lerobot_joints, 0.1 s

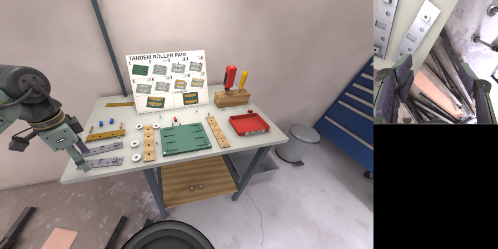R joints -92 106 69 115 -114 -101 37, 570 205 116, -1 0 -100, -91 -41 1, 69. Torso joints 600. Base. Head -18 43. Camera 235 -26 486, 70 -23 -68, -31 -95 0
{"j1.pos": -91.9, "j2.pos": 105.9, "j3.pos": 69.2, "j4.pos": 115.1, "j5.pos": -113.7, "j6.pos": -101.4, "j7.pos": 37.5, "grip.pos": 57, "t1.pos": 599.9, "forward.pos": 0.0, "left.pos": 0.0, "turn_left.pos": 0.0, "pan.pos": -17.9, "tilt.pos": 42.5}

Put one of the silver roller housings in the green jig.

{"j1.pos": -86.3, "j2.pos": 102.5, "j3.pos": 73.4, "j4.pos": 112.2, "j5.pos": -108.2, "j6.pos": -100.1, "j7.pos": 58.4, "grip.pos": 40, "t1.pos": 600.9, "forward.pos": 0.0, "left.pos": 0.0, "turn_left.pos": 0.0, "pan.pos": -17.9, "tilt.pos": 42.5}
